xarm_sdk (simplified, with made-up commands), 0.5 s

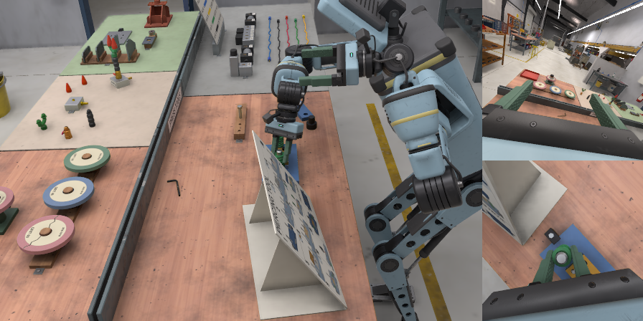R 480 156 99, 17 29 -94, 86 -50 0, 31. L 412 410 512, 99 -11 -7, -10 -98 16, 110. Base. Camera 477 1587 1013, 7 -84 -54, -100 -5 -7
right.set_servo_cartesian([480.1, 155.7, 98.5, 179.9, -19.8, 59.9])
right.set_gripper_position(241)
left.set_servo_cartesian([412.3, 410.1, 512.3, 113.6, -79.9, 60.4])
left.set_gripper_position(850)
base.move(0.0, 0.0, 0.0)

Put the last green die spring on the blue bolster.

right.set_servo_cartesian([480.2, 155.7, 70.6, 179.9, -19.8, 59.8])
right.set_gripper_position(149)
left.set_servo_cartesian([412.3, 410.1, 512.4, 113.6, -79.9, 60.4])
base.move(0.2, 0.2, 0.0)
